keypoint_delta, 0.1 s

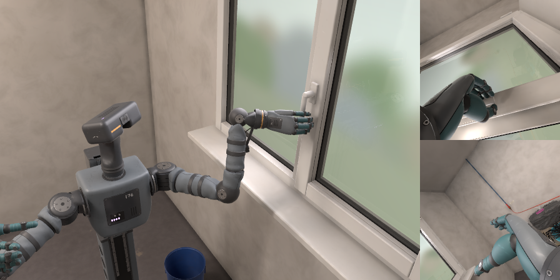R -402 607 606, 99 -2 14, 13 -30 -95, 96, tips 15 -12 123, 21 106 124, 4 106 125, -13 107 122, -28 104 102. L 311 602 1109, 80 22 56, -60 17 78, 20, tips 15 -31 123, 21 -65 125, 4 -68 125, -12 -68 122, -27 -70 109. Camera 2011, 0 51 86, 100 -1 0

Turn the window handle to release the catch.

R500500499 L506500503497501503503500496t499507502i500502500m500504500r500505500l500504500
